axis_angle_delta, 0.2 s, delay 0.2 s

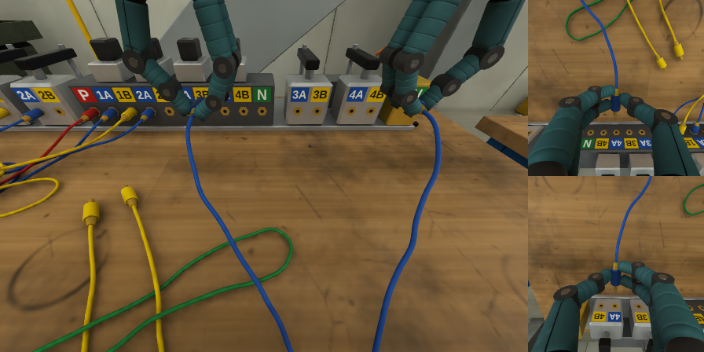R 405 -172 123, -1 0 -100, -9 100 0, 7, tips 0 -13 144, 12 10 146, -12 11 146. L 396 75 122, 0 0 -100, 6 100 0, 6, tips 0 13 144, 12 -9 146, -12 -12 146. Base. Head 0 43. Camera 190 0 203, 73 0 -68, 0 -100 0

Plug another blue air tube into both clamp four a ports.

right position: 6.3 0.2 -5.1; rotation: -0.01 0.77 0.63 0.1; gripper: 0.0; thumb: 0.0 2.4 -1.3; index: 0.0 -2.1 -1.1; middle: 0.0 -2.2 -1.1
left position: 6.6 0.2 -5.0; rotation: 0.03 0.14 0.99 1.7; gripper: 0.0; thumb: 0.0 -2.7 -1.5; index: 0.0 2.0 -1.0; middle: 0.0 2.1 -1.0
head: 0.1 -0.1
